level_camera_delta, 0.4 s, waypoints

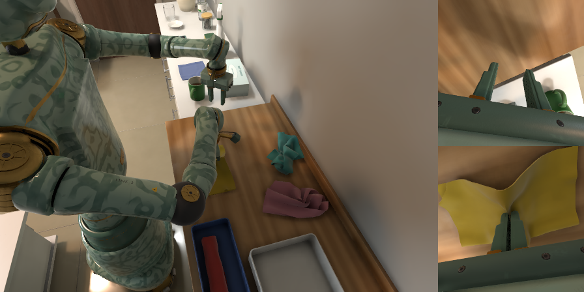R -36 723 533, 0 100 0, 19 0 -98, 2. L -14 624 760, 0 100 0, -89 -1 45, 39. Base. Camera 767, -1 77 64, 100 1 0

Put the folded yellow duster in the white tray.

R501434499500500500499 L499495502491484501500 B500500500
